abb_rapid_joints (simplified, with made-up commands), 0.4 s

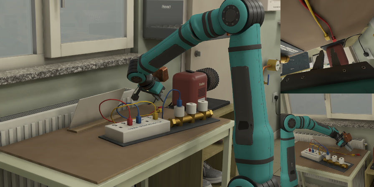R joints 16 4 117 -56 64 116, 596 -331 78, -10 -75 -65, 98 -20 8, 21. Base. Camera -311 1401 512, 49 -84 -21, -86 -51 1
MoveAbsJ [16.3,3.8,117.2,-56.5,64.1,116.4], v10, fine, tool0;
g_MoveTo 21.2;
Set_base [0.0,0.0,0.0];

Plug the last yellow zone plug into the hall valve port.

MoveAbsJ [16.3,5.1,117.3,-58.0,63.4,118.2], v40, fine, tool0;
Set_base [0.1,0.2,0.0];
